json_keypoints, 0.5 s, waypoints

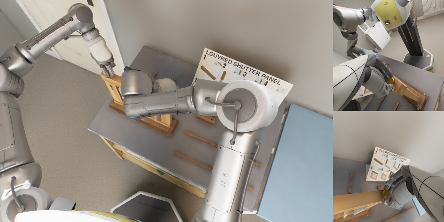R 581 -6 321, 1 1 -100, 65 -76 -1, 16, tips 16 32 134, 26 64 136, 7 66 135, -11 47 60. L 639 266 321, 1 -1 -100, 63 77 0, 16, tips 16 -35 134, 26 -68 136, 6 -65 135, -11 -46 60. Base. Camera 185 -133 1100, 40 12 -91, 26 -97 -2
{"right": {"points": [580.2, -7.8, 441.2, 569.1, 7.7, 321.4, 592.7, -19.8, 321.1], "thumb": [15.6, 32.4, 133.9], "index": [25.6, 64.2, 135.7], "middle": [6.5, 65.5, 135.1], "ring": [-10.9, 46.7, 60.3]}, "left": {"points": [638.5, 267.4, 440.7, 650.7, 279.9, 320.7, 628.1, 252.3, 320.8], "thumb": [16.0, -34.6, 133.8], "index": [25.8, -67.7, 135.6], "middle": [6.2, -65.4, 135.2], "ring": [-10.9, -46.5, 60.2]}, "base": [0.0, 0.0, 0.000]}

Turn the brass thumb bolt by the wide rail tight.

{"right": {"points": [582.7, -5.8, 440.3, 578.3, 4.4, 320.3, 586.5, -15.9, 320.3], "thumb": [13.5, 52.4, 127.5], "index": [23.4, 51.4, 131.0], "middle": [6.4, 57.4, 131.7]}, "left": {"points": [640.7, 265.7, 439.7, 649.7, 271.4, 319.7, 632.1, 260.5, 319.7], "thumb": [16.8, -55.4, 126.9], "index": [23.9, -54.2, 130.9], "middle": [6.7, -56.5, 131.4], "ring": [-10.9, -45.4, 61.4]}, "base": [0.0, -0.3, 0.001]}
